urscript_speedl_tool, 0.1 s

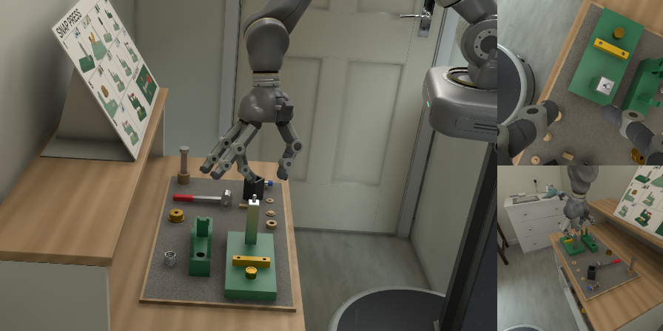R 83 603 1143, 9 95 -31, -93 -3 -36, 48, tips 0 -37 176, 30 122 159, 0 35 178, -30 124 157. Camera 1546, 3 46 89, 100 -7 0

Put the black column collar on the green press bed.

speedl(in_tool([-0.116, -0.022, 0.016, -0.27, 0.18, 0.61]), a=5)
rq_move(175)
set_thumb([0.000, 0.000, 0.000])
set_index([0.000, 0.000, 0.000])
set_middle([0.000, 0.000, 0.000])
set_ring([0.000, 0.000, 0.000])
